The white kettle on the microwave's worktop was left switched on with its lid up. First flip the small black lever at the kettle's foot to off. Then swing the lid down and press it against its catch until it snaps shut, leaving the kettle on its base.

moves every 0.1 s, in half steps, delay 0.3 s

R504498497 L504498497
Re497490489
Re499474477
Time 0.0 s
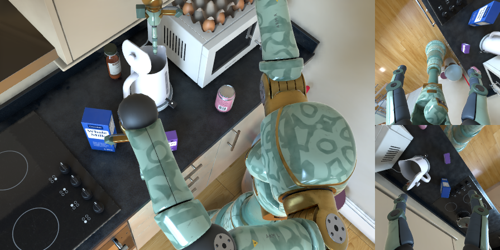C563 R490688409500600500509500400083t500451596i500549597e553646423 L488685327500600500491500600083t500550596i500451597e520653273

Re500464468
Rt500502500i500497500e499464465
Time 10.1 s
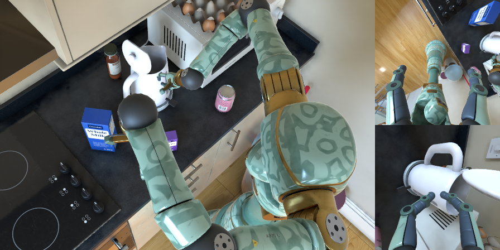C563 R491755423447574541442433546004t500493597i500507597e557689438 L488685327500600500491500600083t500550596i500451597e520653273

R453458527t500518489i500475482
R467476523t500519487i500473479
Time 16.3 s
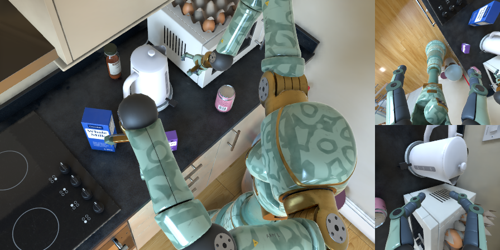C563 R514748433448574542442433546034t500477597i500522597e563662434 L488685327500600500491500600083t500550596i500451597e520653273

hold
hold
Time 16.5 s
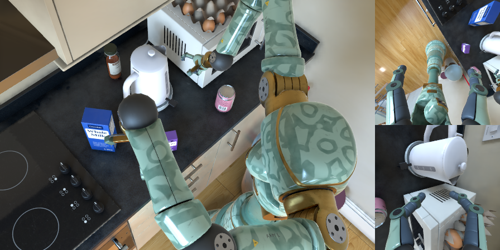C563 R514748433448574542442433546034t500477597i500522597e563662434 L488685327500600500491500600083t500550596i500451597e520653273

done
